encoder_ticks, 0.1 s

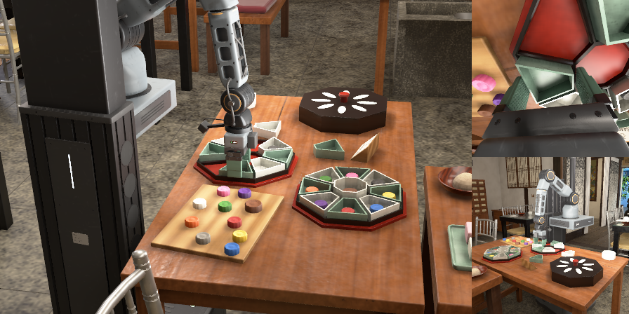R joints 94 48 123 -1 9 -9, 35 -343 37, 0 0 -100, 99 10 0, 83. Torso joints 545. Base. Camera -1519 -919 834, 85 32 -42, 34 -94 -2
3118,2595,3448,2032,2152,1951,83,545,0,0,2048

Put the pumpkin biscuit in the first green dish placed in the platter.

3119,2577,3457,2033,2160,1948,83,545,0,0,2048
